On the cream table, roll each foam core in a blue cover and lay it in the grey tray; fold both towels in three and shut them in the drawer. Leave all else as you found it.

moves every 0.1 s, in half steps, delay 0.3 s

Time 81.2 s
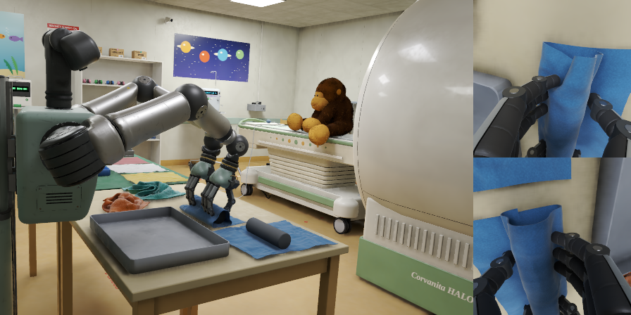C509 R481598588469594488419467451047t500444644i523508648m500509648r477509648e463508528 L463598618475594477581533549049t500554645i523500646m500487648r477488648e409500635

Rt500495500m500522498 Lm500477498r500478498
R497498496i500514497m500513497r500514497 Li500486497m500487498r500487498
Lr500493498
hold
Lm500498499
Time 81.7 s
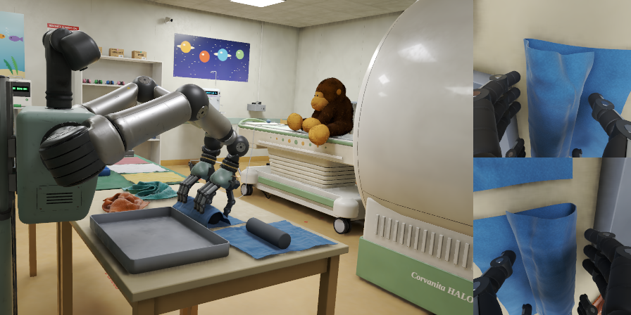C509 R481599588468594489419467451093t500441645i523551648m500551648r477551649e463508528 L463598618475594477581533549093t500558645i523449649m500448648r477448648e409500635

hold
hold
hold
hold
hold
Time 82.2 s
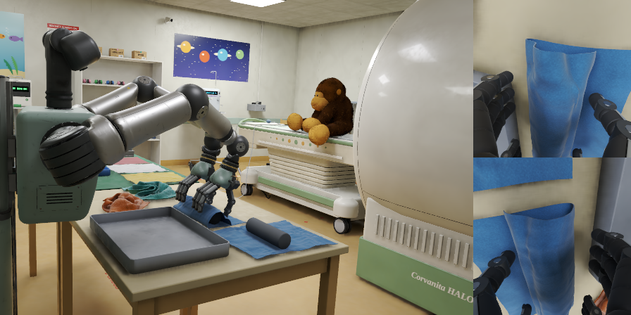C509 R481599588468594489419467451099t500441645i523558647m500558647r477558647e463508528 L463598618475594477581533549099t500559645i523442647m500442647r477442647e409500635

hold
R497482496503500495500 L499482497503500495500
R497466496506500490500 L497466496506500490500
R496458495509500489500 L497458496508500486500
R496458495509500489500 L497458498508500486500
R500460496507500488500 L499458497507500488500
R499464497507500488500 L499464497508500490500
R499476497 L499478497
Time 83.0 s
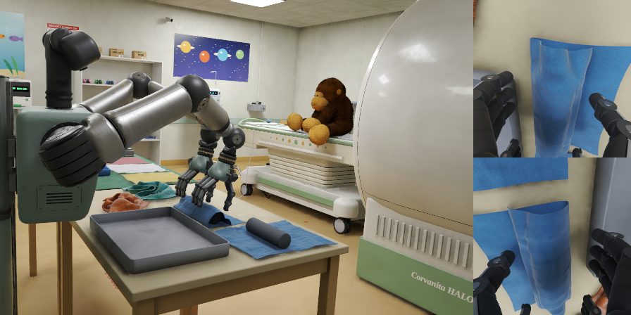C509 R481592588475597493418475449099t500441645i523558647m500558646r477558647e464502524 L463592618483597481583524550099t500559645i523442647m500442647r477442647e404497637

hold
L499498497500500500500
hold
R500498496t500499500i500501500m500501500r500501500 L497498496501500498500t500497500i500501500m500502500r500502500
R514492487501500494500t500495500i500505500m500505500r500505500 L500494496506500494500t500494500i500505500m500505500r500505500
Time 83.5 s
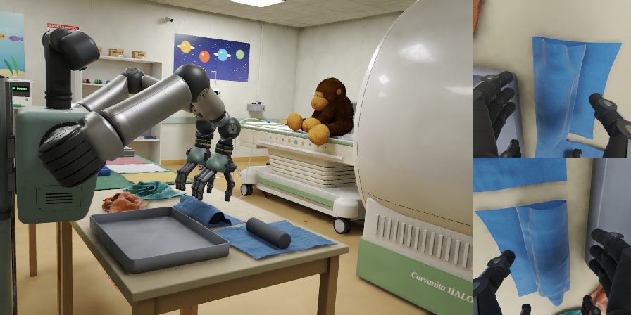C509 R481586588482598497416483449100t500441645i523558647m500558646r477558647e464496519 L463586618488598485584518551099t500559645i523442647m500442647r477442647e399493638

R531488478503500490500t500492500i500508500m500508500r500508500 L503490495511500488500t500491500i500508500m500509500r500509500
R540486474503500490500i500510500m500510500r500510500 L504488493513500484500t500490500i500511500m500511500r500511500
R540486474503500490500t500490500m500510500 L504490493513500484500t500492500i500511500m500511500r500511500
R536488477502500488500t500490500i500508500m500506501r500507500 L504490493513500484500t500494500i500512500m500511500r500511500
R535490478502500488500m500505500r500506500 L504490493515500485500t500495500i500512500m500512500r500512500
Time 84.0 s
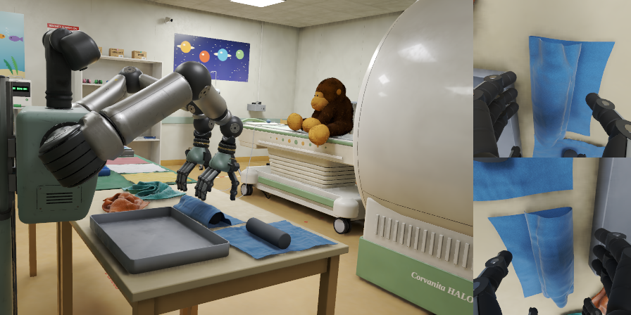C509 R486585586486599498415487448111t500435645i523564647m500563647r477564647e465494516 L464585617495599490585509552087t500553645i523448647m500448646r477448646e397492639

R535490478502500488500r500504500 L505492491515500485500t500494500i500512500m500512500r500512500
R534490480504500489500i500501500 L506494490513500484500t500492500i500512500m500512500r500512500
R531492481504500489500 L506496490513500484500t500491500i500512500m500512500r500512500
R529496484501500489500 L504496489512500486500t500490500i500512500m500512500r500512500e498490492
R527498485502500492500 L504498489512500486500t500489500i500512500m500512500r500511500
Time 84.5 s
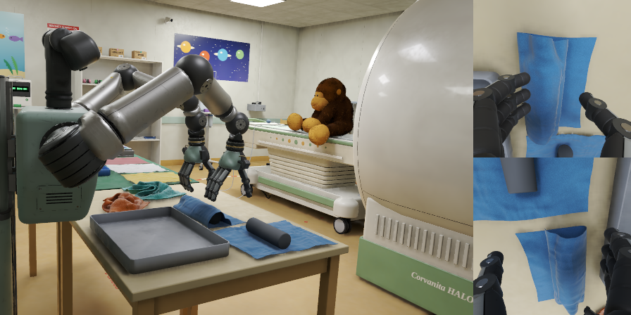C509 R496582580497600500415497448126t500424645i523574647m500573647r477574647e466490511 L466583616509600503585490552062t500545645i523465647m500465647r477466647e392490639

R527498485504500493500 L506498490511500484500t500488500i500505500m500505500r500505500
R528498486503500495500 L507498488511500481500t500488500i500504500m500504500r500504500
R526498487503500495500 L505498487511500484500t500488500i500502500m500502500
R525498489503500495500e514510492 L505500487511500484500t500498500i500503500m500503500r500503500
R525500489503500495500e517514491 L506500485510500483500t500499499i500503499m500503499r500503499
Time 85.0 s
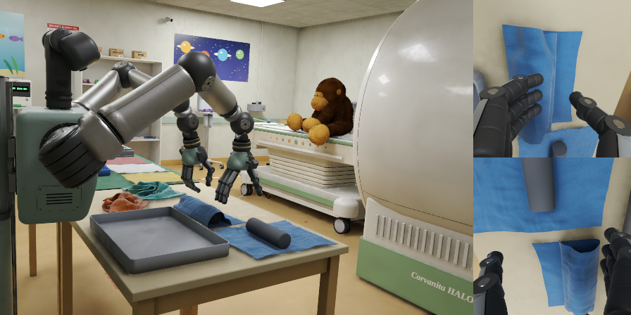C509 R505581576504600503415505448126t500424645i523574646m500574647r477574647e468489506 L468583614524596514582472550033t500530645i523480647m500480647r477480647e391488638

R525502489503500495500 L507500483510500483500t500498500i500501500m500501500r500501500e515508497
R522500489503500495500 L507500483511500484500t500498500e519514504
R522500489503500495500 L507502483511500484500t500496499i500501500m500501500r500501500e524512498
R520502493502500497500e513514493 L508502482511500484500t500499500i500499500m500499500r500499500
R520504493503500495500e517518494 L509502480511500484500
